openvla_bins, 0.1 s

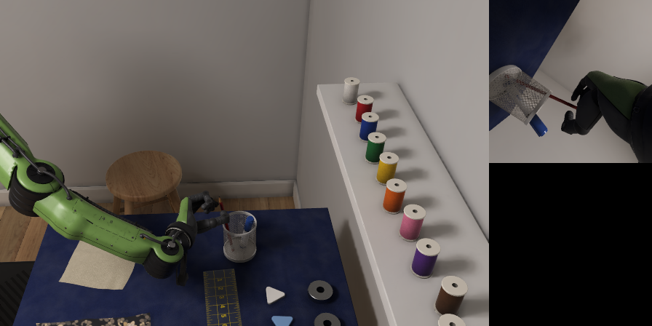R -49 102 1227, 86 -28 43, -51 -45 73, 15, tips 17 26 107, 18 68 108, 7 44 73, -10 40 66. Camera 980, 0 -79 -61

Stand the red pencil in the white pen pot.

122 127 122 125 122 121 39 128 128 128 128 128 128 128 128 128 128 128 128
